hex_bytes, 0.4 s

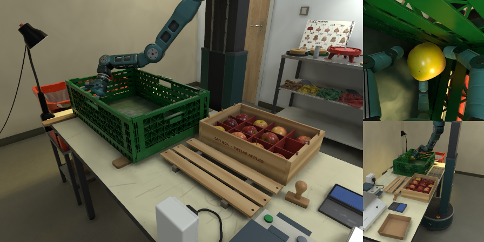R -496 469 1111, -63 77 -14, -48 -25 84, 75, tips 0 -46 152, 39 23 153, -39 23 152. Base. Camera 532, 0 45 89, 100 0 0

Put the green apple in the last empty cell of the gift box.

8007FE80F8008008008F88008437FF7CD7D47FF83A7EA7FF800800800
